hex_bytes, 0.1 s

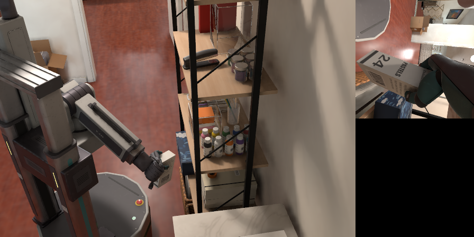R -131 1273 1409, 53 61 58, -69 -8 72, 45, tips 15 19 122, 21 79 124, 4 78 123, -12 78 120, -28 80 107. Camera 1396, -3 58 81, 100 4 0

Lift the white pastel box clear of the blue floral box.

77276F7488297CC7DEADA800800800800800800800800800800800800800800800
